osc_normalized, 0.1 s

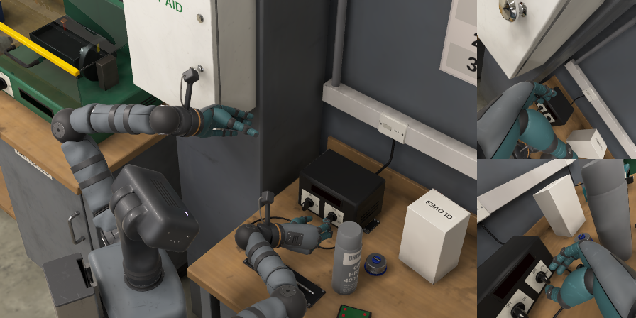R 545 180 78, 68 58 -45, 65 -76 0, 25, tips 15 27 124, 24 67 126, 6 67 125, -10 40 66, -21 39 60. L 386 227 414, 84 -41 -34, -27 -88 39, 96, tips 15 12 123, 21 -106 124, 4 -106 125, -13 -107 122, -28 -104 102. Camera -157 -1018 1549, 28 68 -67, 92 -39 -2

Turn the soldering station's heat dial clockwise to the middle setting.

[0.043, 0.018, -0.032, 0.000, 0.000, 0.000, 0.47, 0.000, 0.000, 0.000, 0.000, 0.000, 0.000, 0.000, 0.000, 0.000, 0.000, 0.000, 0.000, 0.000, 0.000, 0.000, 0.000, 0.000, 0.000, 0.000, 0.000, 0.000, -1.00, 0.000, 0.000, 0.000, 0.000, 0.000, 0.000, 0.000, 0.000, 0.000, 0.000, 0.000, 0.000, 0.000, 0.000, 0.000]
